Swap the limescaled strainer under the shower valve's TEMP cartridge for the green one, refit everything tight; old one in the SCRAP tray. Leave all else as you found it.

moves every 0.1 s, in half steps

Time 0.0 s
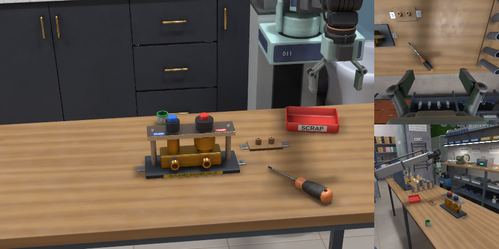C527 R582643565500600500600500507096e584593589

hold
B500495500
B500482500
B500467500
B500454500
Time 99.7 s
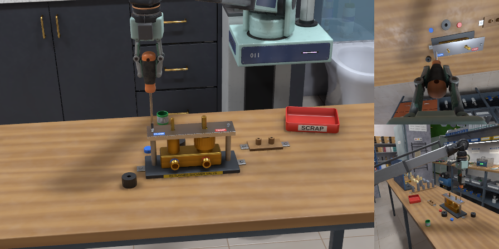C527 R473631575500600500599500484030e484582596

R500500498500642500500
R500498498500642500500
R500498498500642500500
R500498498500642500500
R500500498500642500500
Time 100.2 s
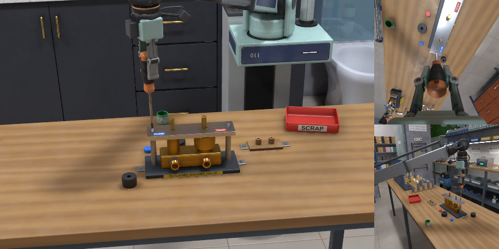C527 R473631574500600500542500409030e483582596

R500500500500642500500
R498500500500640500500
R498500500500640500500
R498500500500642500500
R498500500500634500500
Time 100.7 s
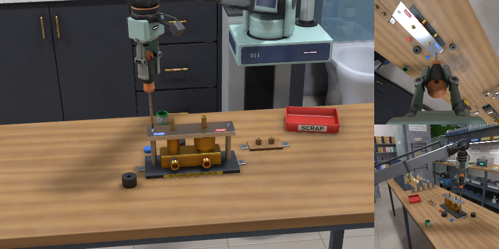C527 R472631574500600500433501426030e483582595

R498504500500594500500
R498510500500548500500
R500510500
hold
R502504500500500500500
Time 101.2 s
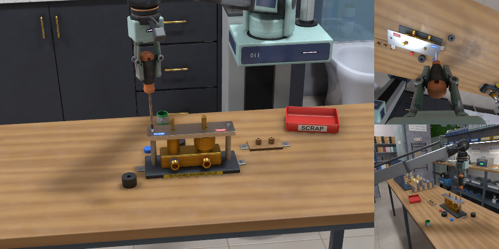C527 R472632574500600500408500460030e483582596

hold
hold
R502504500500452500500
R502504500500404500500
R502504500500370500500
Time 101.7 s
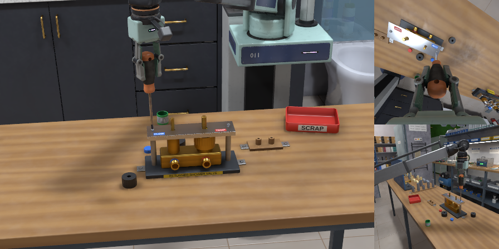C527 R472632574500600500420500440030e483582596

R502504500500360498500
R502506500500356498500
R502506500500356500500
R502504500500356500500
R502504500502356500500
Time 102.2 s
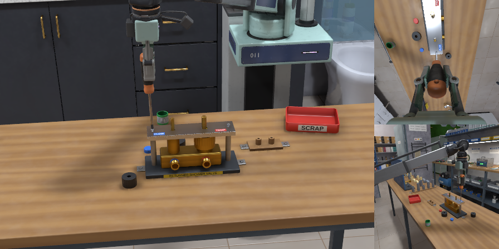C527 R473632574499600500513500401030e484582596

R500504502502356500500
R500504502502356500500
R500504502500356500500
R500506502502356500500
R498506502502356500500
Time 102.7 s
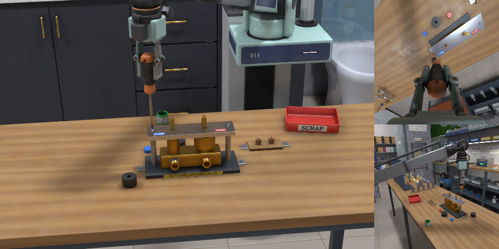C527 R473632575500600499593500464030e484582596

R498506502502356500500
R498504502502356500500
R498504502502356500500
R498504500502356500500
R498504500500356500500
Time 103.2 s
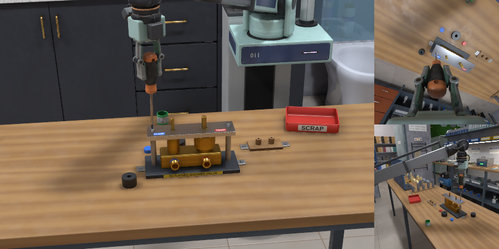C527 R473632575500600500577500564030e483582596

R498504500500356500500
R498506500500356500500
R498504500500356502500
R498504498500364502500
R500500498500402500500
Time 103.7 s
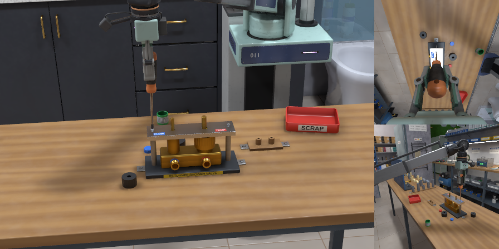C527 R472632575500600500481500598030e483582596

R500494498500456500500
R500494500500528500500
R500494502500588502500
R500498502500624500500
R502500502500638500500
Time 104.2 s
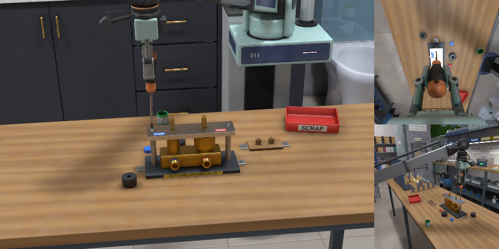C527 R472631575500600500503500600030e483582596

R502498500500640500500
R502498500500642500500
R502500500500642500500
R502500500500642500500
R502500500500640500500
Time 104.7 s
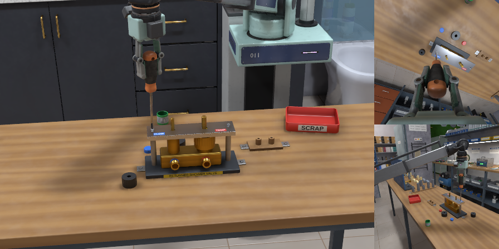C527 R473631575500600500589500546030e483582596

R502500500500640500500
R500500500500642500500
R500500498500642500500
R500500498500642500500
R500498498500642500500
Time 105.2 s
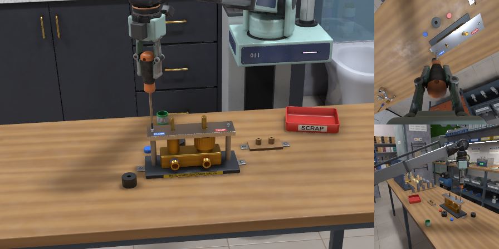C527 R473631575500600500583500444030e483582596

R500498498500642500500
R500498498500642500500
R500500498500642500500
R498500498500642500500
R498500500500642500500
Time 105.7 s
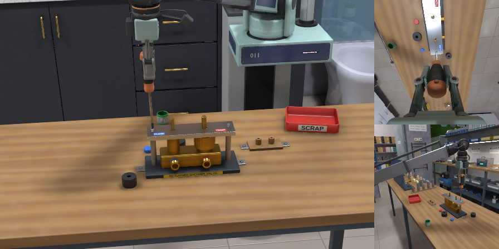C527 R473631574500600501490501400030e483581595

R498500500498640500500
R498500500498640500500
R498500500500634500500
R498504500500594500500
R500510500500550500500
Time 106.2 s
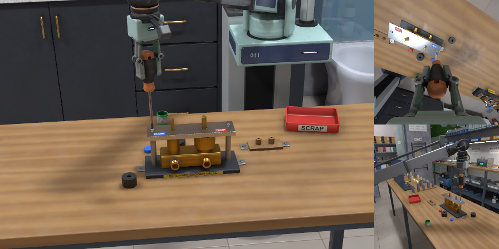C527 R472631574500600500411500453030e483582596

hold
hold
hold
hold
R500504500500450500500
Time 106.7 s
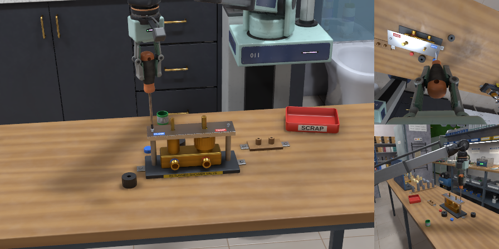C527 R472632574500600500409500459030e483582596

R502504500500400500500
R502504500500364500500
R502504500500354500500
R502506500500352500500
R502506500500352500500
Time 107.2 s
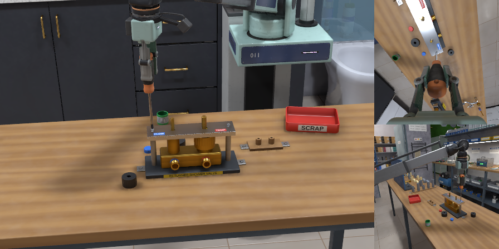C527 R473632574500600500473500404030e483582596

R502506500502352500500
R500506500502350500500
R500506502502350500500
R500504502500352498500
R500504502500352498500
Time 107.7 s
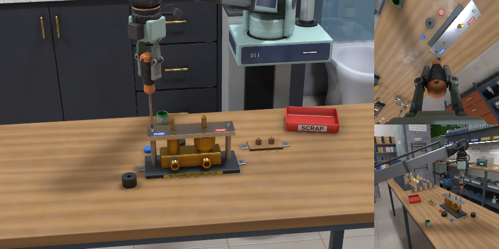C527 R473632575500600500581500441030e483582596

R500504502502352500500
R500504502500350500500
R500504502500350500500
R498504502500350500500
R498504500502360500500
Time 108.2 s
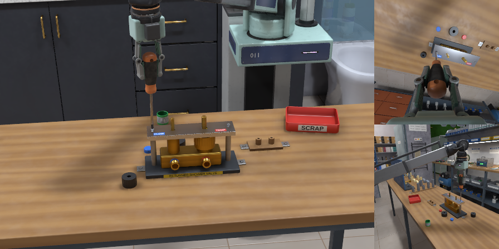C527 R473632575500600499593500537030e483582597

R498504500502400500500
hold
hold
hold
R500504500500498500500
R500500500
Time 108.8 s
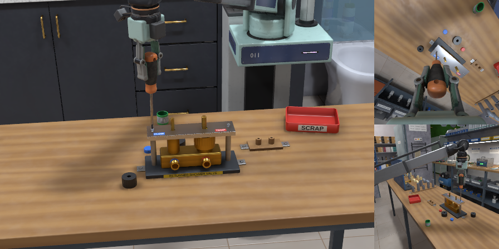C527 R472632575500600500569500572030e483582596

R502480500
R508456499502500502500
R528438498503502504500
R552436494505504505500
R581452489505506505500
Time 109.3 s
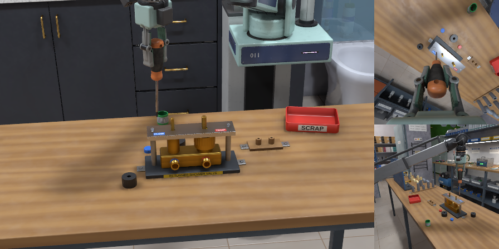C527 R478622574498600502570500571030e487574595

R605470486505506505500
R621488483505506505500
R627498482503506508500
R627506484501506508500
R627512484501506506500
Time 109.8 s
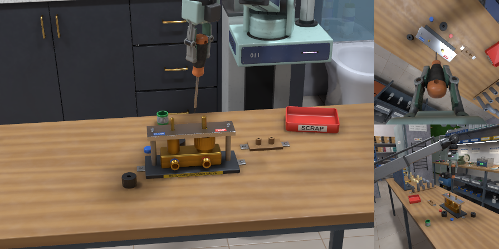C527 R505620571493600505573502568030e513572591

R625520482501506506500
R625526482503506506500
R623536483503508506500
R619544483503508506500
R611556485505508505500
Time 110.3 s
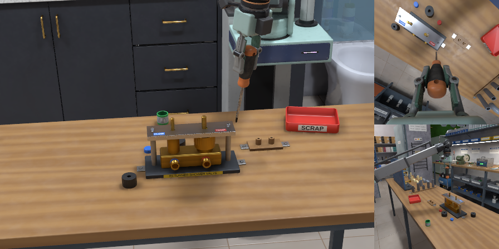C527 R529626567489599507576504564030e539578587

R603570486507508505500
R591584488509506505500
R578596492510506502500
R558608493512506502500
R542610495514506502500
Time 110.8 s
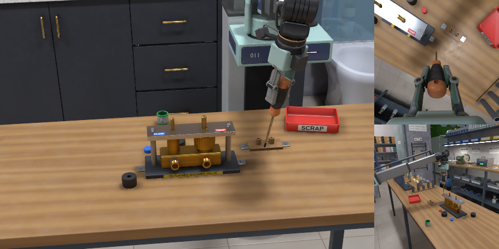C527 R549647565486598515580502560030e558595581

R524596498512504502500
R512572500509504503500
R504550501504502501500
R502534498
R510526486
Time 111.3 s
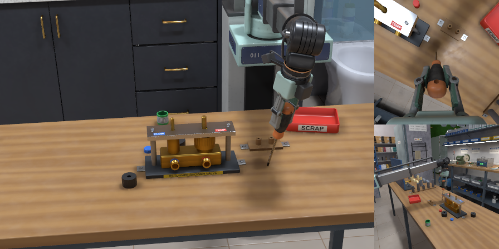C527 R551661564485597521581500559030e561610577

R520520471500500500506
R532524457498500498500
R536532448495500495500
R538540445489500492500
R540548443484500488500
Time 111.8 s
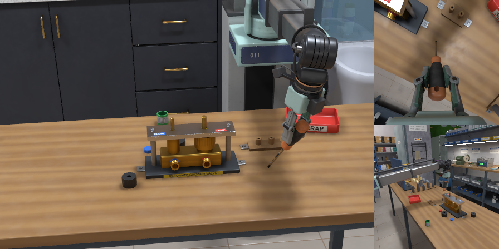C527 R558668555487598518581500559031e566615570

R542558445482500487500
R538566447479500485500
R533572454479500485500
R528576461482500487500
R524574470484500488500
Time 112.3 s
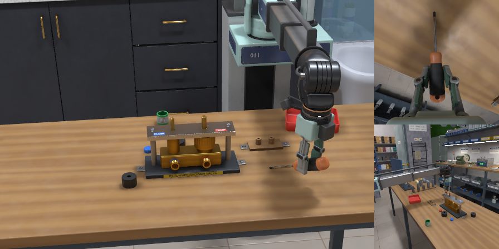C527 R566683544497600504581500559031e568627567

R519572477
R512566484493500495500
R508556489
R503536493
R502516498
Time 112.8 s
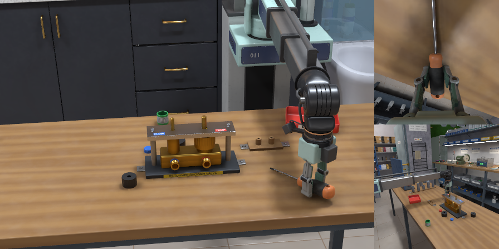C527 R568695541500600500581500559031e569639566

hold
hold
R500500500500500500523
hold
hold
hold
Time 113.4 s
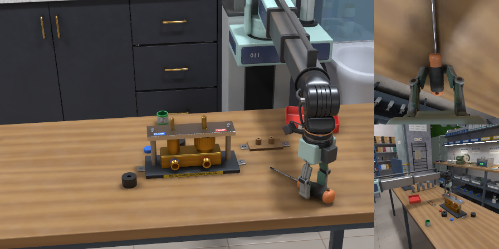C527 R568695541500600500581500559046e569639566

hold
hold
hold
hold
R500474500
R498446500500504500500
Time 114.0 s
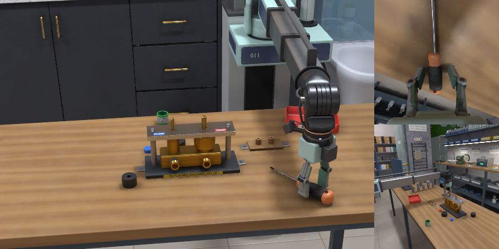C527 R568693541500600500581500559054e569638566

R494412503500522500500
R487394508500544500500
R470386517500562500500
R452388528500572500500
R431402537500576500500
